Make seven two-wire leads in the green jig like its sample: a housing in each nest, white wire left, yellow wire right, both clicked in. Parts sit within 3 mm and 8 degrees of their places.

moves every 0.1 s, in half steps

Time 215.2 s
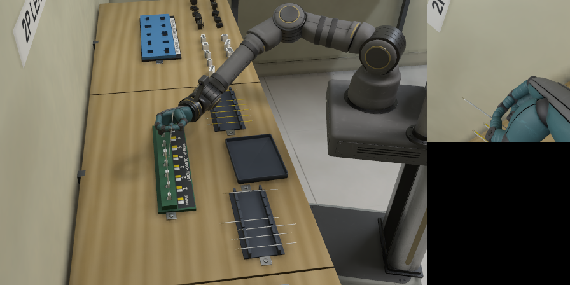C539 R477672474514487402401503485000t514534590i516542592m506537559e553648567

R561498519520482504500
R563512495537466511500
R562524473549452516500
R562530455558442523500
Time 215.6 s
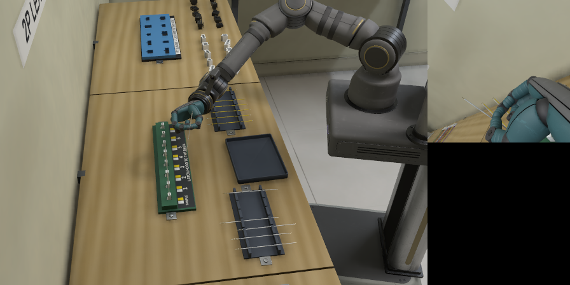C539 R486674475526501404404502474000t514534590i516542592m506537559e555638567

R562534447562438529500
R565534445561436537500
R567534445559436543500
R569534443554438546500
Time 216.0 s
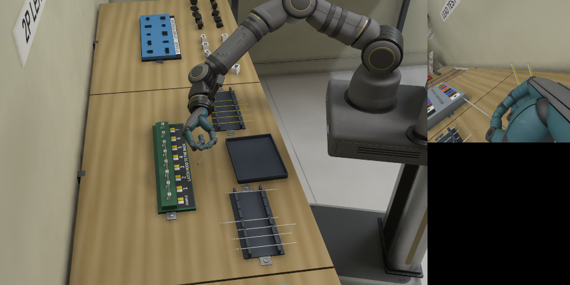C539 R500682466556545430422502438000t514534590i516542592m506537559e554629552

R571536443548438550500
R573538442544438556500
R575538444539438559500
R577538444533438563500
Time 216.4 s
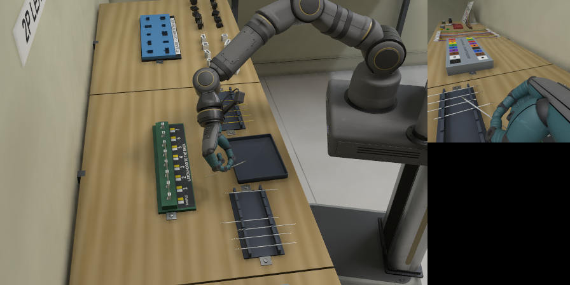C539 R512690457555577469449502414000t514534590i516542592m506537559e555624538

R579538446527438564500
R576538448521440564500
R572538452515444561500
R557532462508454551500
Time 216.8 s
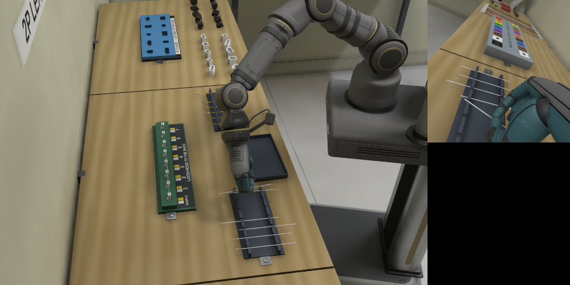C539 R524698448528596497482502402000t514534590i516542592m506537559e560619529

R542528475503468534500
R521526488500482520500
R510530497
R504530500
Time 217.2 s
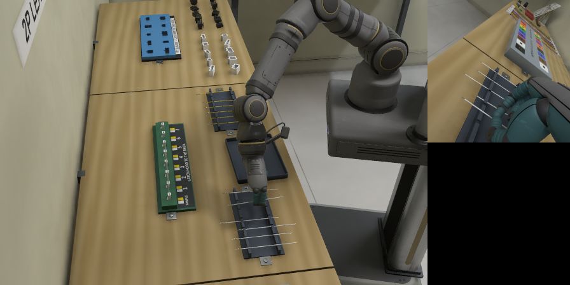C539 R529703445512599502496502400000t514534590i516542592m506537559e561618526

R500530502t502503499i501497498
R500524502t500501499i500499499
R500516502t500499500i500501500
R500508502t500498500
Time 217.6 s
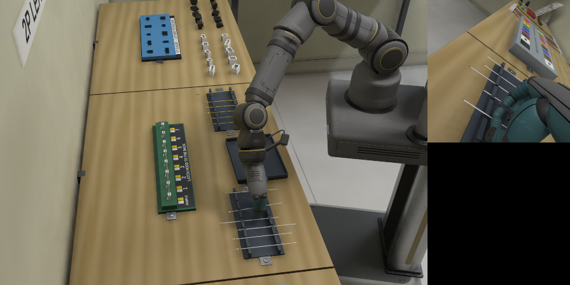C539 R529707445512599501496502400000t514534590i516542592m506537559e560620525

Rt500498500i499502500
Rt500495500i499507500m500500501
R500496502t500493500i499509500m500500502
R500488502t500495500
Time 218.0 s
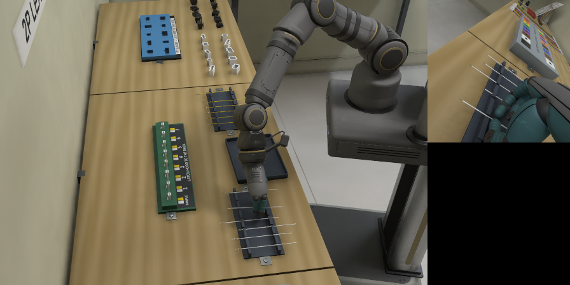C539 R529708445512599501496502400000t514530590i515547592m506537559e560620525

R500480502m500500502
R500472502
R500472502
R500478502
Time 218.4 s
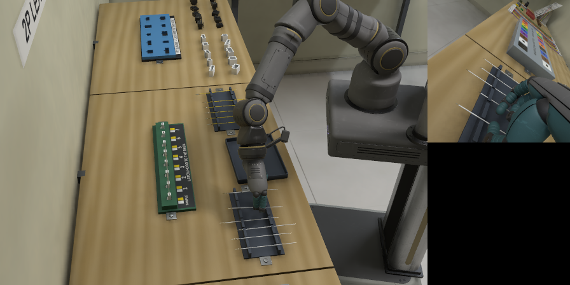C539 R529705445512599501496502400006t514526590i515552592m506537562e561618526

hold
hold
hold
hold
R503496490500498500500
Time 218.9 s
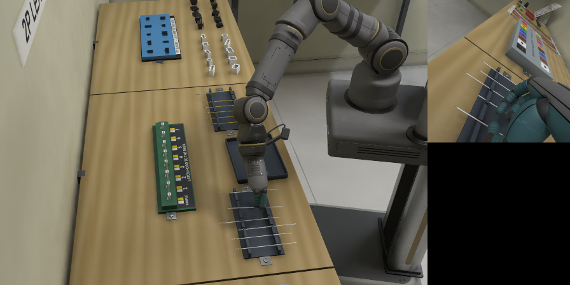C539 R529703445512599501496502400006t514526590i515552592m506537562e561618526

R504494474500494500500
R508492446500488500500
R510490423498482500500
R511486407498478502500
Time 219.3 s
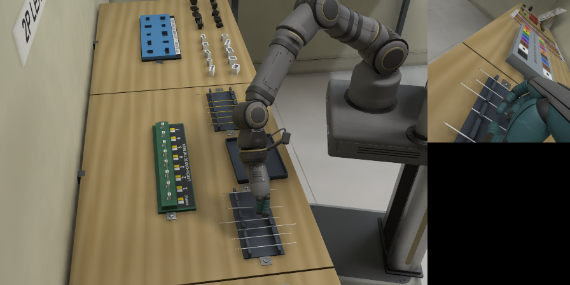C539 R530702437512599502502502400006t514526590i515552592m506537562e561621520

R512486405496478502500
R510486423496482502500
R508490444498488500500
R504494472498494500500
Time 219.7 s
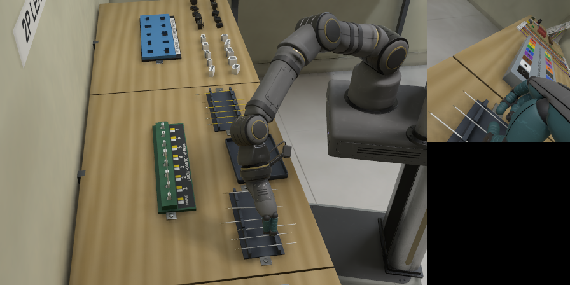C539 R531700423511599502513501401006t514526590i515552592m506537562e561630510

hold
hold
hold
hold
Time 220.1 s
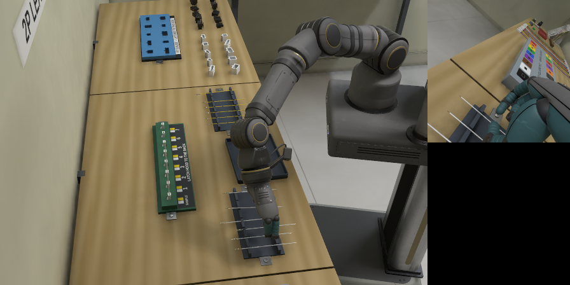C539 R532700421511599502514500401006t514526590i515552592m506537562e561631509

R500508506
R501520512
R501536518
R502546520500498500500t500504500i500497500
